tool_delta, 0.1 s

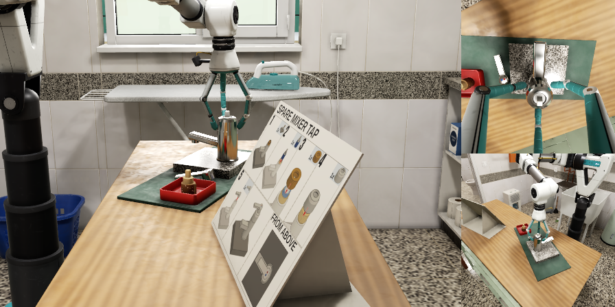R -14 349 1563, 2 100 2, 80 -3 60, 61, tips 0 -36 198, 32 19 199, -32 19 199. Camera 484, 0 27 96, 100 0 0

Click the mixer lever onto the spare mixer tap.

R500500480500500500502t500498501i500500500m500500500
